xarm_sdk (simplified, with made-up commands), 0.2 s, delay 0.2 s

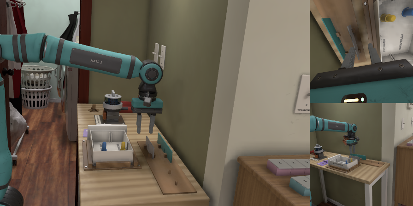R 530 -228 98, 0 0 -100, -92 39 0, 36. Camera -148 -1137 500, 60 76 -25, 80 -60 9
arm.set_servo_cartesian([529.6, -227.9, 98.1, 179.8, 0.1, -113.0])
arm.set_gripper_position(281)

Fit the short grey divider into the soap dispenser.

arm.set_servo_cartesian([557.2, -230.7, 72.6, 180.1, 0.2, -113.0])
